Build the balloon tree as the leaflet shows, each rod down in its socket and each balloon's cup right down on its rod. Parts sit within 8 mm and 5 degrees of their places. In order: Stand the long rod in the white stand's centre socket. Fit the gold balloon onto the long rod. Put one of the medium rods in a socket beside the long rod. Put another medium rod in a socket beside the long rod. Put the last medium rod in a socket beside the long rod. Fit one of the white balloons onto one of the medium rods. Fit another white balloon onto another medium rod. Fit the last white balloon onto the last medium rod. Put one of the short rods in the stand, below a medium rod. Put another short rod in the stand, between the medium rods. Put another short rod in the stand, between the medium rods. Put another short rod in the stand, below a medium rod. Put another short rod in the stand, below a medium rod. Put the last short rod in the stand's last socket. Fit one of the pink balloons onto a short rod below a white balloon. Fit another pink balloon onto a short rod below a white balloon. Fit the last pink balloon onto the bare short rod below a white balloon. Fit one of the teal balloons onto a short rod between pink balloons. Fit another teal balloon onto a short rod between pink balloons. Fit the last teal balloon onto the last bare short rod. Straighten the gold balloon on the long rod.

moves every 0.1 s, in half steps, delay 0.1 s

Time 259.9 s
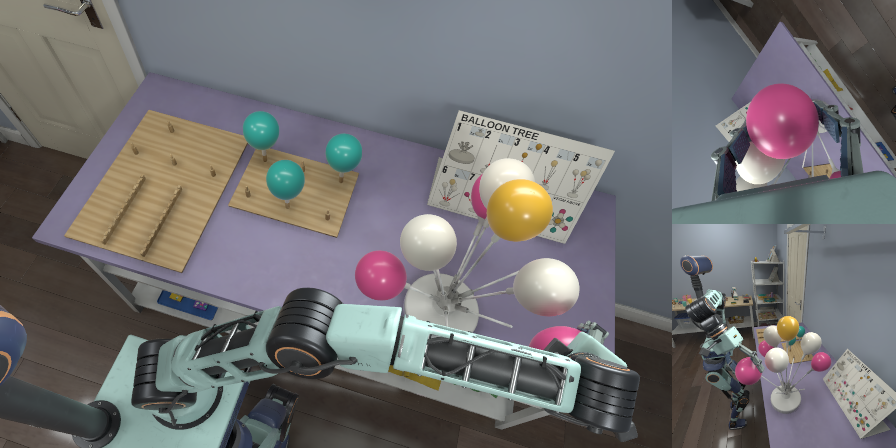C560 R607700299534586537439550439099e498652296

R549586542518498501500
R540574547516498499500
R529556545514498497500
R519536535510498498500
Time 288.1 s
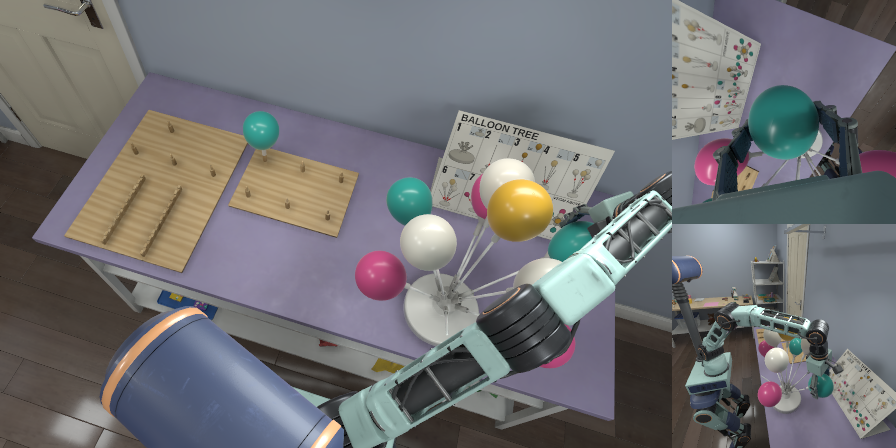C560 R642722364503598519533517407096e569651298

hold
hold
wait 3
R496506499
R491510498500500502500
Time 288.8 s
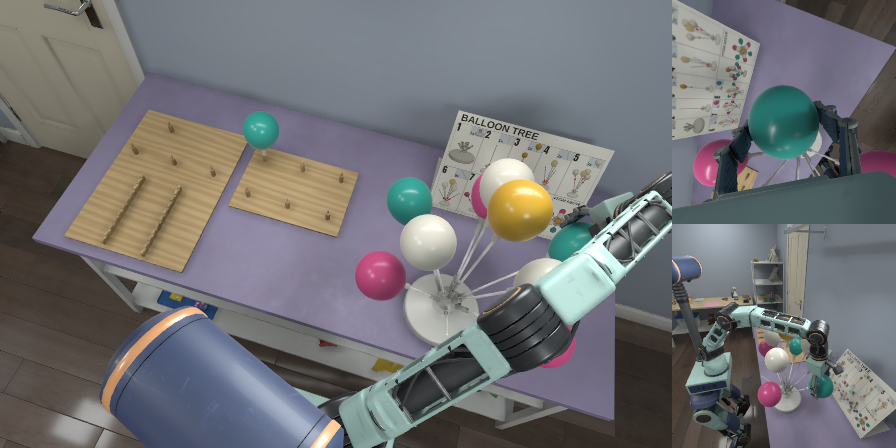C560 R642722364503598519533517407096e569652299

R487514496
R487514496
R487514498
R487514498
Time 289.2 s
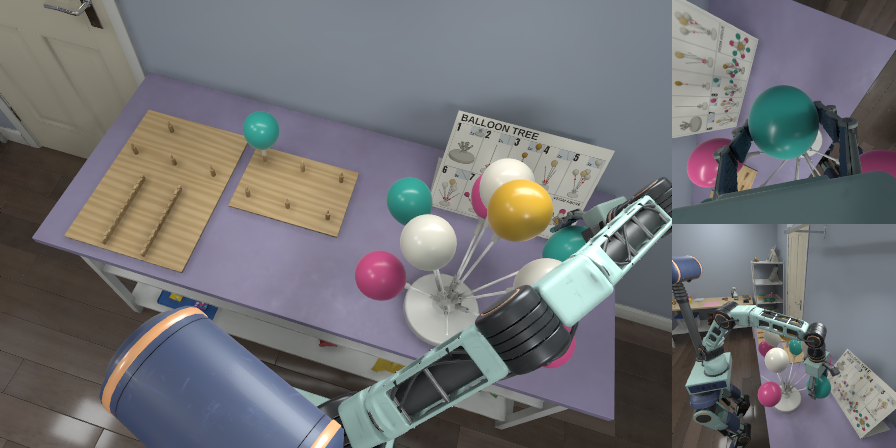C560 R640725364503598519533517407096e568650297

R485520499
R481522498e494492489
R483520497
R485516497
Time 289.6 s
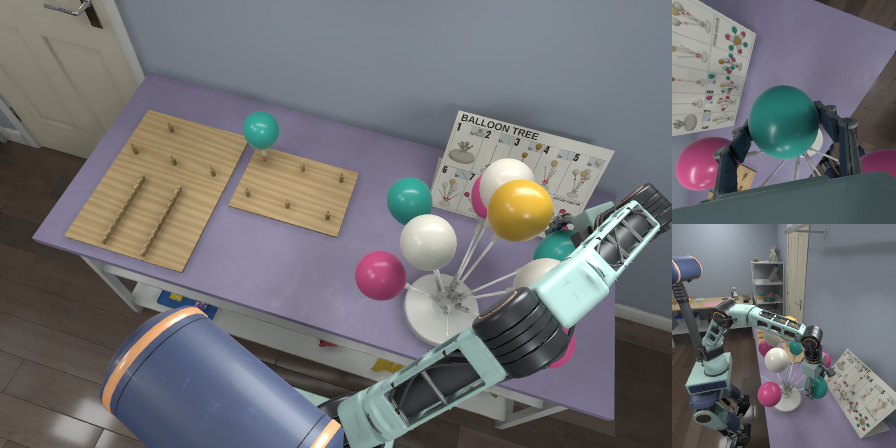C560 R636729363503598519533517407096e566648296

hold
hold
R498504500
hold
R498504500498500500522
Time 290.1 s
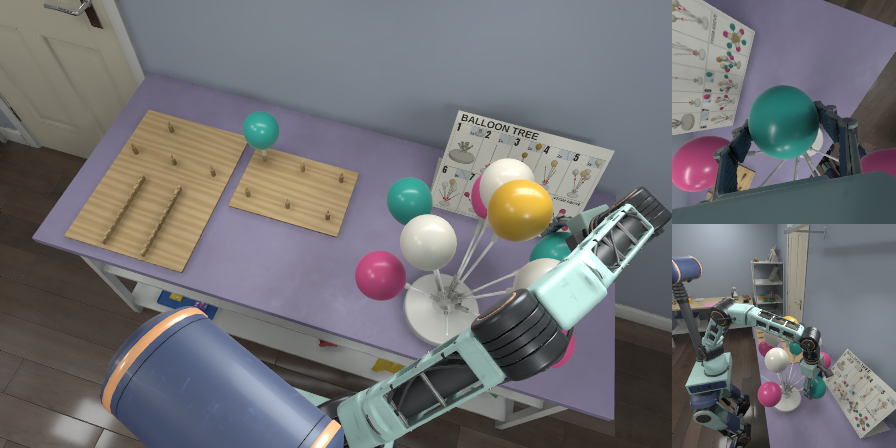C560 R635730363503598519533517407096e565647295

hold
hold
hold
R500496498
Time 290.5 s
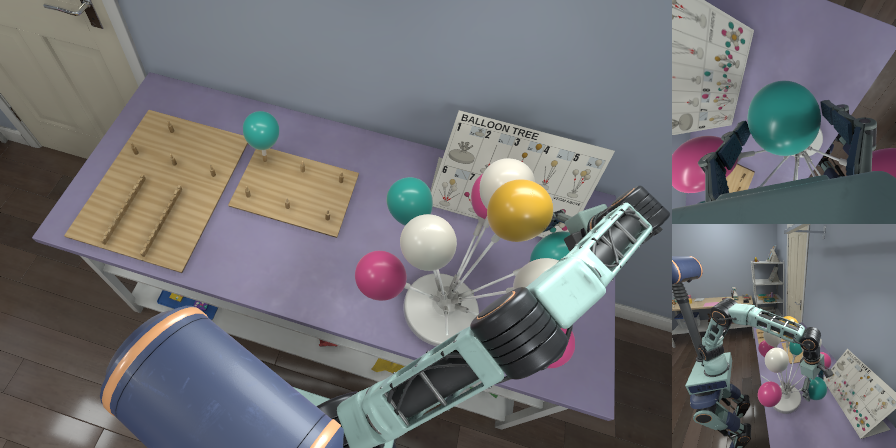C560 R635731363502598518533516407118e565648295

R500486498
R499472496
R500458492
R500450490
